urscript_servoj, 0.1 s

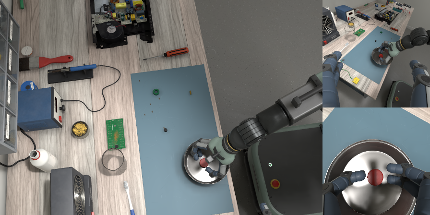R joints -19 77 79 -4 -45 80, 635 20 29, 51 13 -85, 47 -87 16, 35, tips 0 -27 129, 12 25 130, -12 26 131. L joints 28 96 123 59 -99 10, 604 228 276, 31 -80 -52, -89 -43 13, 126, tips 0 75 145, 12 -74 147, -12 -74 147. Torso joints 701. Camera 774 231 1121, -3 -36 -93, -99 13 -2
servoj([-0.3315, 1.3451, 0.079, -0.0649, -0.7923, 1.3910]) # right
rq_move(184) # right
set_thumb([0.000, -0.027, 0.129]) # right
set_index([0.012, 0.025, 0.130]) # right
set_middle([-0.012, 0.026, 0.131]) # right
servoj([0.4862, 1.6714, 0.123, 1.0347, -1.7219, 0.1811]) # left
rq_move(0) # left
set_thumb([0.000, 0.075, 0.145]) # left
set_index([0.012, -0.074, 0.147]) # left
set_middle([-0.012, -0.074, 0.147]) # left
set_torso([0.701])

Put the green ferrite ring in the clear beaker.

servoj([-0.2760, 1.4094, 0.075, -0.0223, -0.8539, 1.3130]) # right
set_thumb([0.000, -0.026, 0.129]) # right
